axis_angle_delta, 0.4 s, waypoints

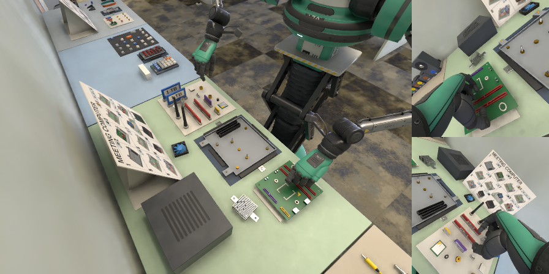R 350 -261 164, 0 1 -100, 99 10 0, 15, tips 15 26 124, 16 68 125, 6 44 75, -10 41 66, -21 39 60. L 414 244 32, 1 -1 -100, -99 17 -1, 25, tips 17 -19 106, 16 -74 108, 6 -44 74, -10 -40 66, -21 -39 59. Base. Camera 846 295 703, -39 -47 -79, -72 69 -5

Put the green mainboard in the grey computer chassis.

right gripper: 1.6; thumb: 0.0 0.0 0.0; index: 0.0 0.0 0.0; middle: 0.0 0.0 0.0; ring: 0.0 0.0 0.0; little: 0.0 0.0 -0.1
left position: 0.0 0.1 -2.3; rotation: 0.00 0.01 -1.00 0.5; gripper: 2.5; thumb: 0.0 0.0 0.0; index: 0.0 0.0 0.0; middle: 0.0 0.0 0.0; ring: 0.0 0.0 0.1; little: 0.0 0.0 0.0
base: 0.0 0.0 0.0
